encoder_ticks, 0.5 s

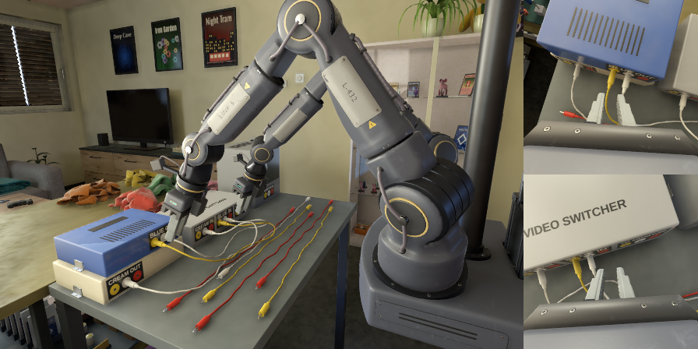R joints -42 57 -34 91 -7 24 39, 582 -69 829, 40 -8 -91, -21 -98 0, 21. L joints -23 39 -34 98 -6 23 12, 572 249 875, 40 8 -91, 19 -98 0, 21. Torso joints 466. Base. Camera 66 745 1180, 46 -85 -24, -88 -47 -2
1575,2699,1657,3083,1963,2318,2490,21,1783,2488,1662,3166,1977,2306,2188,21,466,0,0,2048

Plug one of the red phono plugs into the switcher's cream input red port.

1518,2705,1543,3141,2021,2345,2648,21,1657,2528,1500,3201,2013,2323,2405,21,466,0,0,2048
